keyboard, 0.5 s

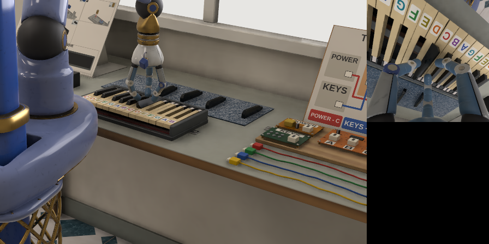R -75 545 1641, 0 100 -1, -83 1 56, 35, tips 0 -25 147, 22 13 147, -22 13 147. Base. Camera 611, 2 35 94, 100 -5 0

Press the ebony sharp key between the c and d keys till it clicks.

> a1 f9
